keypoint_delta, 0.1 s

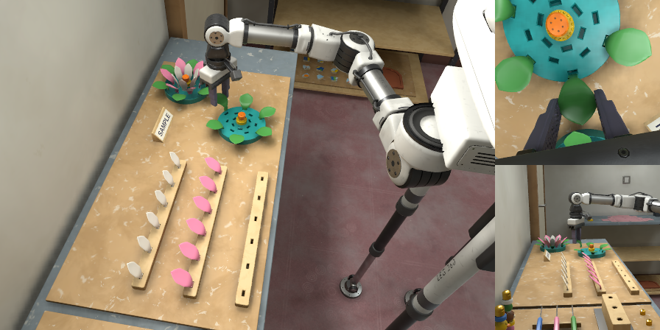R -54 772 902, 1 100 -1, -63 1 -78, 41. Base. Camera 1652, 3 77 64, 100 -4 0

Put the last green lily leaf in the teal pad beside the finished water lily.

R500505500497500496503500503 B500500500
